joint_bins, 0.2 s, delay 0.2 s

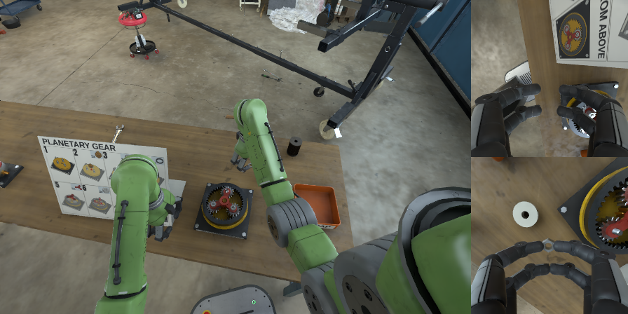R joints -4 4 51 59 119 149 5, 545 -165 103, 1 -1 -100, -47 88 -1, 12, tips 19 -15 131, 18 13 131, -18 7 128, -18 -7 128. L joints -14 -49 88 78 72 -161 -125, 370 127 140, 0 0 -100, 86 -51 0, 25, tips 18 20 131, 18 -20 131, -18 -19 131, -18 19 130. Torso joints 776. Base. Head -13 53. Camera 105 -17 755, 59 -14 -80, -23 -97 0

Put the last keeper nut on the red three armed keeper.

110 119 128 141 118 139 158 0 128 128 128 128 128 128 128 128 128 128 128 128 128 128 128 128 128 128 128 50 128 128 128 128 128 128 128 128 128 128 128 128 128 128 128 128 128 128
